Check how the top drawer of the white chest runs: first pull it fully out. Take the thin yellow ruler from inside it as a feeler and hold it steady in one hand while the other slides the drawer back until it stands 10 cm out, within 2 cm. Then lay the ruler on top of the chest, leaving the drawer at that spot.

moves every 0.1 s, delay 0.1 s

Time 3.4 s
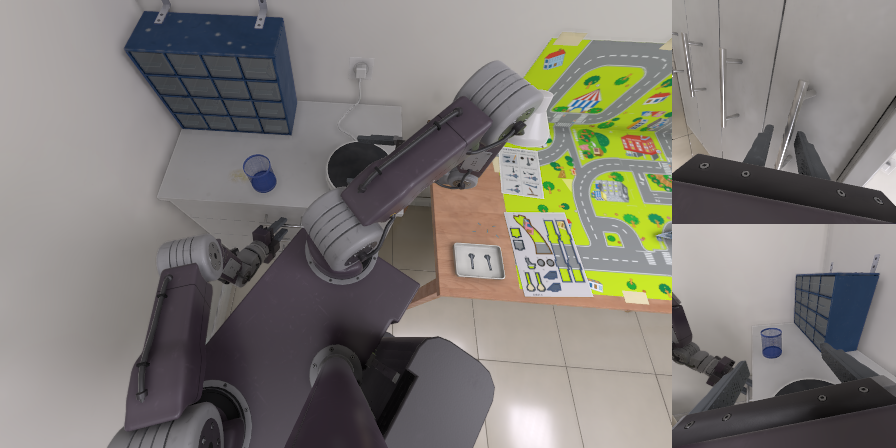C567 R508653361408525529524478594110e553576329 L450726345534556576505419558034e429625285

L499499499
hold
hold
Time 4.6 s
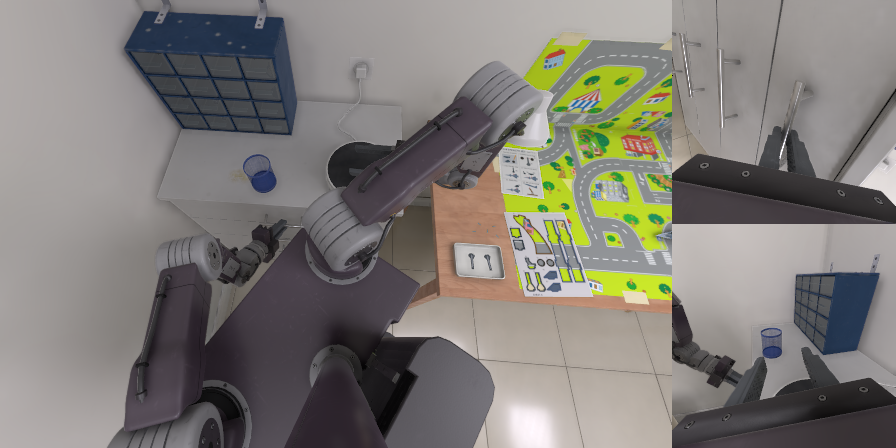C567 R508653361408524529524478594056e553576329 L450725345534555576505418558011e428624285

R489513483497498496500 L498502467
R486515478497498496500 L497502453
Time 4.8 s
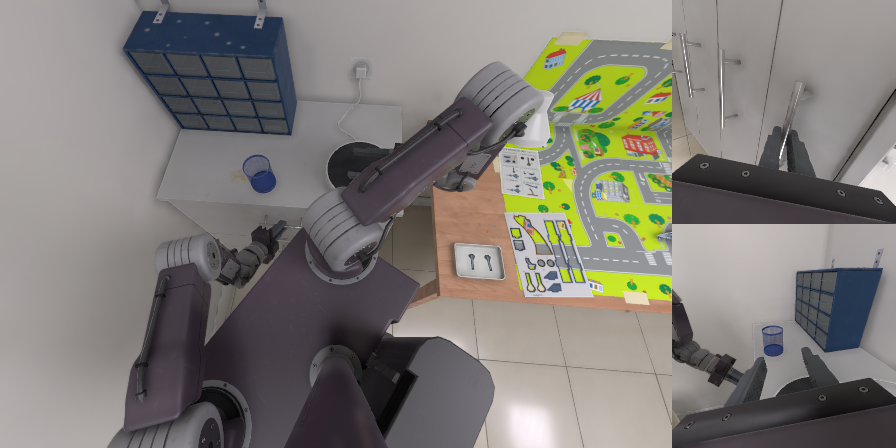C568 R505656357408527528523479595056e553576327 L449725341534555576505418557011e427624283

R484518474496498496500 L496502441
R484521472496497495500 L496501437
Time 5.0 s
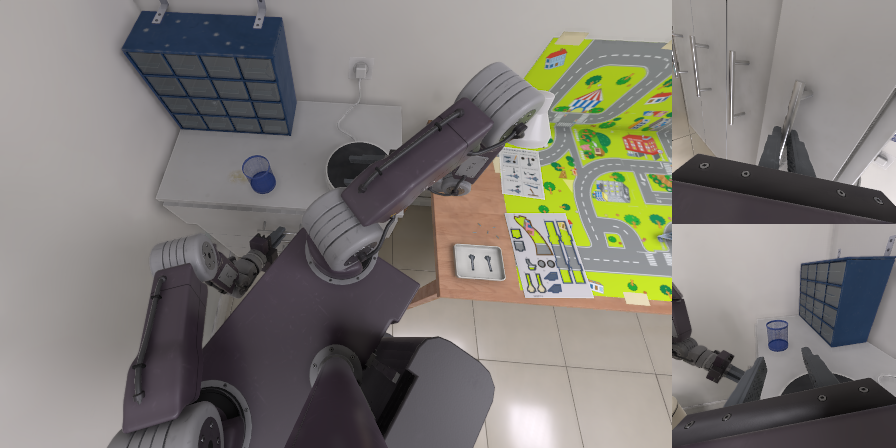C568 R503659354408530527521481596056e553576326 L449725334534555577505418557011e425624282

R484523473495497494500 L496501437
R484523474495497494500 L496501439
